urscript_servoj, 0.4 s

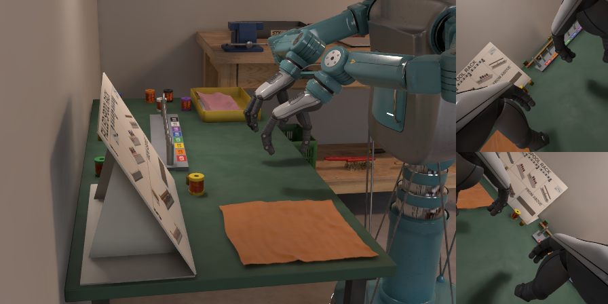R joints 81 5 -79 99 34 -95 77, 498 68 99, 0 0 -100, 99 14 0, 58, tips 15 11 125, 21 83 125, 4 83 126. L joints 91 64 -91 127 48 -66 64, 496 235 97, 0 0 -100, -99 14 0, 58, tips 15 -10 124, 21 -83 125, 4 -83 125. Torso joints 232. Base. Camera 865 1442 535, -18 -92 -34, -98 18 3
servoj([1.4053, 0.0805, -1.3843, 1.7354, 0.5950, -1.6565, 1.3478]) # right
rq_move(102) # right
set_thumb([0.015, 0.011, 0.125]) # right
set_index([0.021, 0.083, 0.125]) # right
set_middle([0.004, 0.083, 0.126]) # right
servoj([1.5899, 1.1169, -1.5827, 2.2141, 0.8293, -1.1468, 1.1189]) # left
rq_move(101) # left
set_thumb([0.015, -0.010, 0.124]) # left
set_index([0.021, -0.083, 0.125]) # left
set_middle([0.004, -0.083, 0.125]) # left
set_torso([0.232])
set_base([0.000, 0.000, 0.0000])

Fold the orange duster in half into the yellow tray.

servoj([1.4049, 0.0835, -1.3837, 1.7387, 0.5952, -1.6565, 1.3481]) # right
servoj([1.5904, 1.1143, -1.5825, 2.2148, 0.8287, -1.1500, 1.1208]) # left
set_thumb([0.015, -0.011, 0.124]) # left
set_base([0.018, 0.123, 0.0015])
